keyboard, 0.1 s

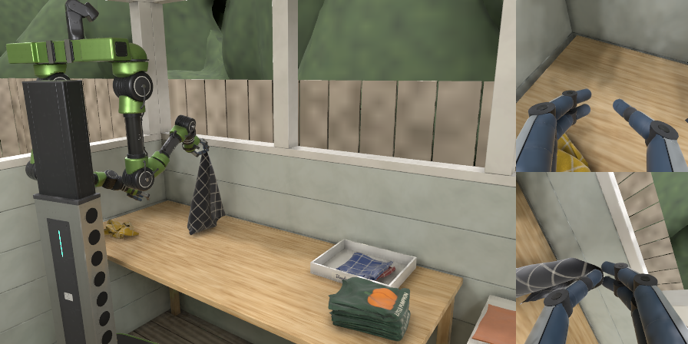R -282 420 2128, 42 43 80, 51 -84 18, 0, tips 0 -9 147, 12 8 148, -12 6 149. L -638 700 2227, 29 64 71, 92 0 -39, 30, tips 0 24 145, 12 -23 147, -12 -23 146. Base. Camera 1659, -1 25 97, 100 2 0

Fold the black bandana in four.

R> a6 w7 B -3 -5 -0.3
